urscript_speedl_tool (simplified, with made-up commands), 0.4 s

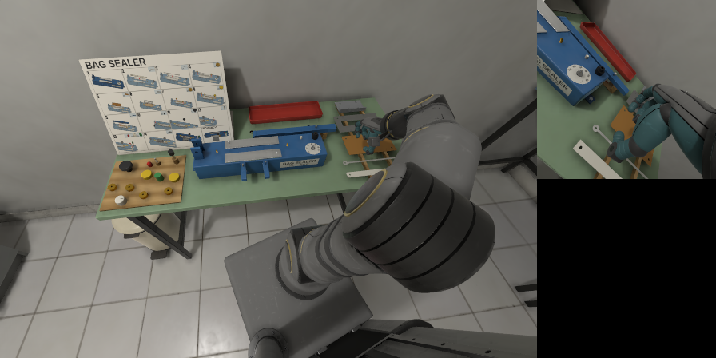R 266 453 413, -1 100 0, -18 0 98, 23, tips 13 15 91, 13 64 91, 5 37 62. Base. Head -25 57. Camera 1374, 0 84 54, 100 0 0

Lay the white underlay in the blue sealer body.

speedl(in_tool([-0.153, -0.019, 0.043, 0.01, 0.01, 0.10]), a=5)
rq_move(180)
set_thumb([0.000, 0.000, 0.000])
set_index([0.000, 0.000, 0.000])
set_middle([0.000, 0.000, 0.000])
set_base([0.000, 0.000, 0.000])
set_head([0.00, 0.00])
